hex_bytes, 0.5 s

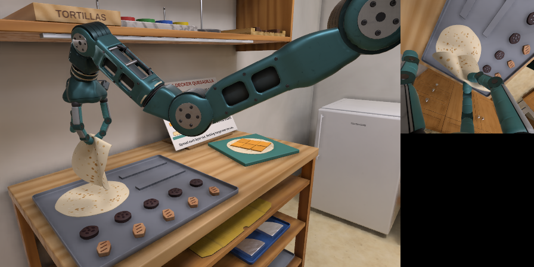R -280 193 639, 0 100 0, 75 0 -66, 65, tips 0 -102 144, 8 5 152, -9 5 152. Base. Camera 384, -1 28 96, 100 3 0

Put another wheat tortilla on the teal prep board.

CF07F78188257819A9A93800800800800800800800800800800800800
